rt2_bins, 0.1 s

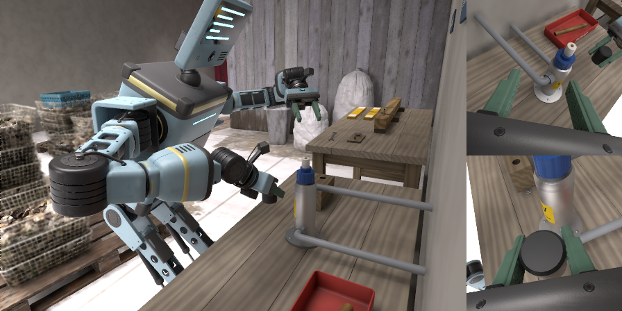R 451 -158 195, 33 73 -60, 92 -40 2, 41. L 505 103 353, 39 -73 -57, -88 -47 0, 55. Base. Camera 659 -931 566, -37 88 -31, 93 37 -5

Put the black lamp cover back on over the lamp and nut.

0 132 132 146 128 128 123 183 129 129 128 128 128 128 126 128 128 128
